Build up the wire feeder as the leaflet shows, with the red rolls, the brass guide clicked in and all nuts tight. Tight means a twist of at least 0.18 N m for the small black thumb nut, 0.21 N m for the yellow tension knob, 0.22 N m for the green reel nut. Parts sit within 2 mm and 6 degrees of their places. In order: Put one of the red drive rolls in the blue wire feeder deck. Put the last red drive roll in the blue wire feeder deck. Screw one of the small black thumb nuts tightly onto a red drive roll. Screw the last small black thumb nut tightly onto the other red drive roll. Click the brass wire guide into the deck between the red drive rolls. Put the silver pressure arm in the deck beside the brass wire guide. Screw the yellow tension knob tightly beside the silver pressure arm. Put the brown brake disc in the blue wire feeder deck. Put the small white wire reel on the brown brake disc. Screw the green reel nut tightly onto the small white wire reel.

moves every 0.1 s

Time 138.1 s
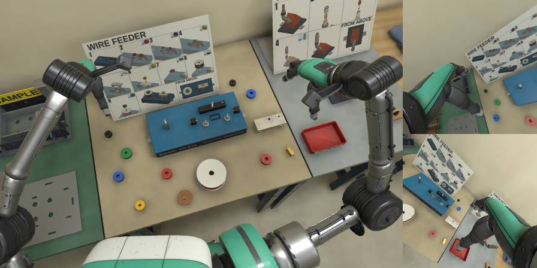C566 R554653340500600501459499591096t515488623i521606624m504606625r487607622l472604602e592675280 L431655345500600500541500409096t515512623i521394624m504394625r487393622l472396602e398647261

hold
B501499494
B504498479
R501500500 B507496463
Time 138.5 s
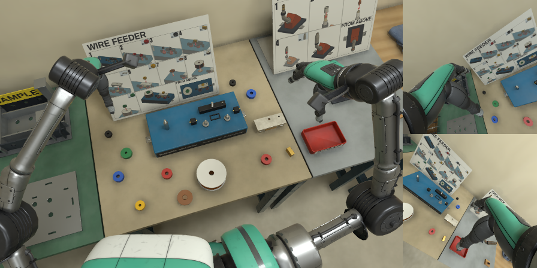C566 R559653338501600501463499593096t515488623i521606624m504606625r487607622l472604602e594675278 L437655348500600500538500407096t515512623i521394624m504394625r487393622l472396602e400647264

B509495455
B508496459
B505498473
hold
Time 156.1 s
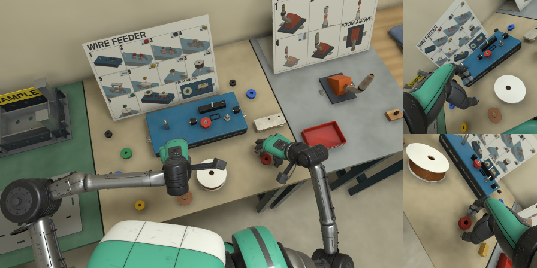C566 R549742333499600501430499572051t515514624i523580625m506580625r490540566l479539560e585734246 L479706318501600500521500402043t515482624i524424626m506424626r490460566l478461560e400665282

R500505499
R499505500
R499505500
R500505500
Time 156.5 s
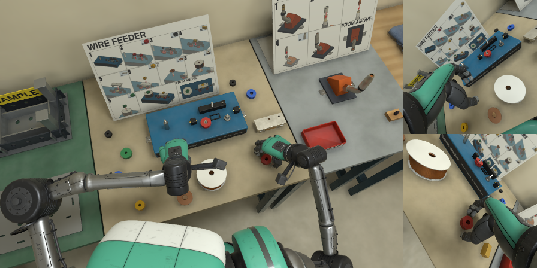C566 R549745333499600501430499572051t515514624i523580625m506580625r490540566l479539560e584735245 L479706318501600500521500402043t515482624i524424626m506424626r490460566l478461560e400665282

R501505500
R500500500
hold
Rt500499500
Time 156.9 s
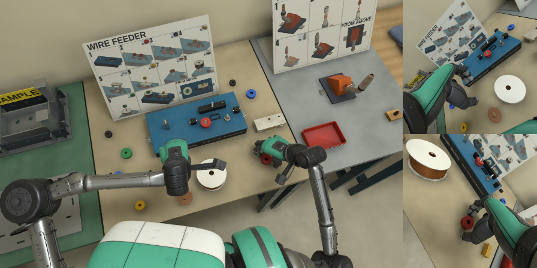C566 R549745333500600501430499572051t515514624i523580625m506580625r490540566l479539560e584735245 L479706318501600500521500402043t515482624i524424626m506424626r490460566l478461560e400665282

hold
hold
Rt499500500
R501499499t500505500i500495500m500496500
R501498498500501501500
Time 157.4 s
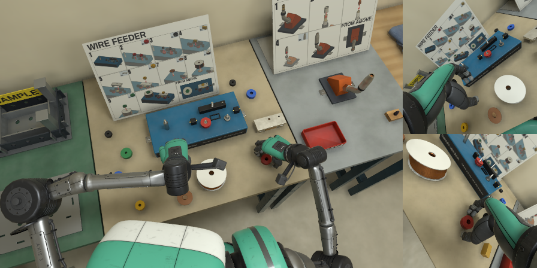C566 R549745333499600501431499572047t515516624i523578626m506578625r490540566l479539560e584735245 L479706318501600500521500402043t515482624i524424626m506424626r490460566l478461560e400665282

Rt500505500i500495500m500496500
Rt500504500i500495500m500496500
R500499500t500504500i500495500m500496500
Ri500495500m500496500
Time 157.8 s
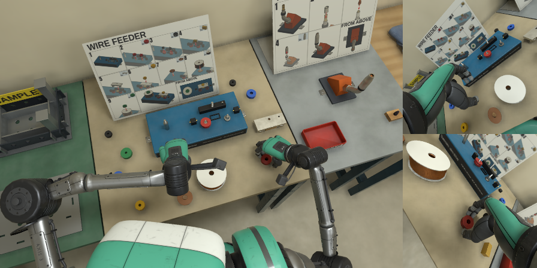C566 R549744333499600501431498572036t515521624i523572626m506573625r490540566l479539560e584735244 L479706318501600500521500402043t515482624i524424626m506424626r490460566l478461560e400665282

Rt500504500i500495500m500496500
Ri500499500m500496500
Rt500499500m500496500
Rt500503499i500496499m500499499r500500499
Rt500512497i499492498m500496498r500500497l500500498
Rt501515497i499492498m500496498l501500497
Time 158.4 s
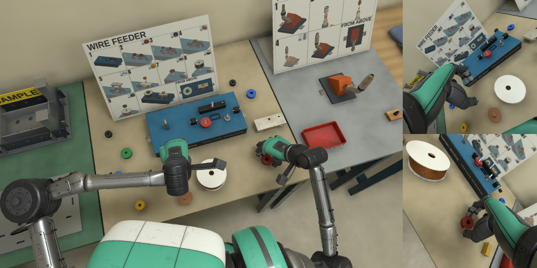C566 R549744333499600501431498572031t515523624i524569625m506570624r490540565l479539559e584735244 L479706318501600500521500402043t515482624i524424626m506424626r490460566l478461560e400665282

R499494500t501515497m500494499r500500497
R497482502t502516496i499492498m500494498r500500497l501501497
R490471511500498500500i499491498m500493498r500500497
R478463524500495500500t502516496i499490498r500500497l500500498
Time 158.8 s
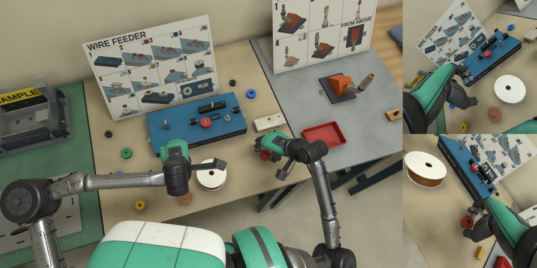C566 R548738335499600501430498572030t515524624i524569625m506569625r490540562l479540555e586733250 L480706318501600500521500402043t515482624i524424626m506424626r490460566l478461560e400665282

R468464535500492500500t502518495i499489497m500492497r500500497l500500498
R463471540500491500500t502521494i499488497m499491497l500500498
R462479541500491501500t502522494m499490497r500501497l500501498
R465484539501492501500i498488497l500501498
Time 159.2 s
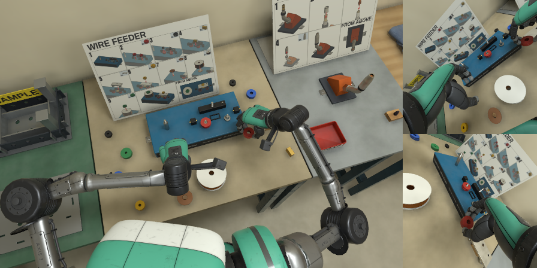C566 R531725352499600499421499561030t515524624i524568625m506569625r490541558l479540553e592716274 L479706318500600500521500402043t515482624i524424626m506424626r490460566l478461560e400665282

R467488537502493501500e477492546
R467490535502494501500r500501499l500501499e463510545
R467494533501494501500
R474497525
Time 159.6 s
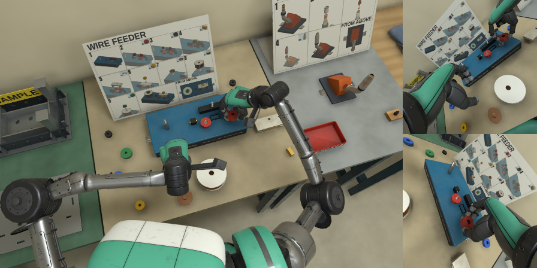C566 R519722367498600500416499555030t515524624i524568625m505569625r490542557l478541551e579715292 L479706318501600500521500402043t515482624i524424626m506424626r490460566l478461560e400665282

R485500513501498500500r499501499
R494501504
R499501500
hold
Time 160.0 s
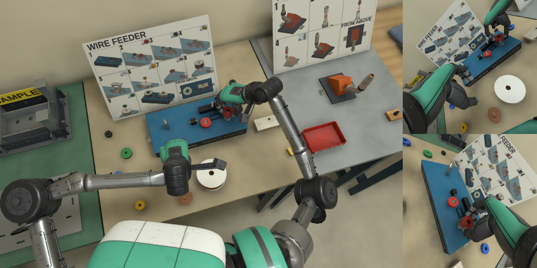C566 R517722369498600500416498554030t515524624i524568625m505569625r490542556l478542551e575715296 L480706318501600500520500402043t515482624i524424626m506424626r490460566l478461560e400665282

hold
hold
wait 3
R500500499
R499502498500499500500
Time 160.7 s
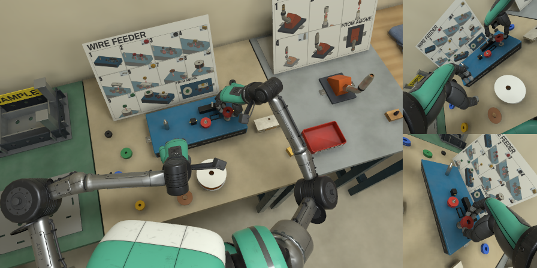C566 R516723369498600501416498554030t515524624i524568625m505569625r490542556l478542551e576716295 L479706318501600500521500402043t515482624i524424626m506424626r490460566l478461560e400665282

R499504498
R500504498
R500504499
R500505500
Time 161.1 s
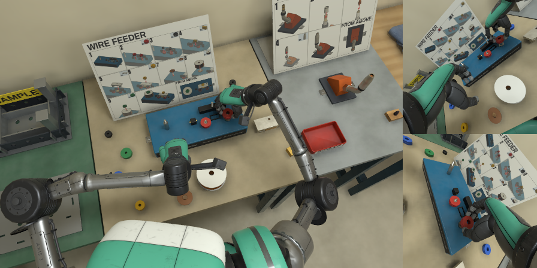C566 R516725368498600501415498553030t515524624i524568625m505569625r490542556l478542551e576716295 L479706318501600500521500402043t515482624i524424626m506424626r490460566l478461560e400665282

R500506500
R500505499
R500504499
R500505500
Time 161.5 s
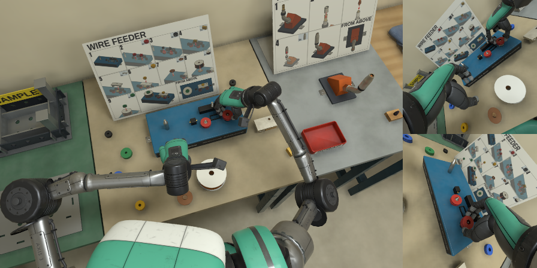C566 R516727368498600500415498553030t515524624i524568625m505569625r490542556l478542551e576717294 L479706318501600500521500402043t515482624i524424626m506424626r490460566l478461560e400665282

R500505500
R500505500
R500505500
R500505499
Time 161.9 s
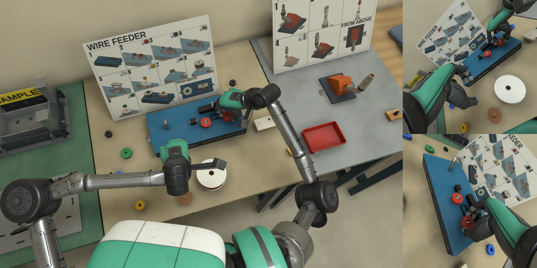C566 R516729368498600500415498553030t515524624i524568625m505569625r490542556l478542551e576718293 L479706318501600500521500402043t515482624i524424626m506424626r490460566l478461560e400665282

R500505499
R500505500
R500499500
hold
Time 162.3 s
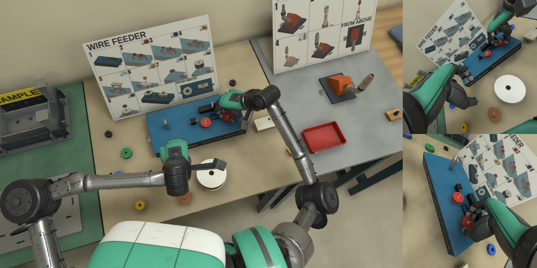C566 R516730368498600501415498553030t515524624i524568625m505569625r490542556l478542551e577718293 L479706318501600501521500402043t515482624i524424626m506424626r490460566l478461560e400665282

hold
hold
hold
hold
hold
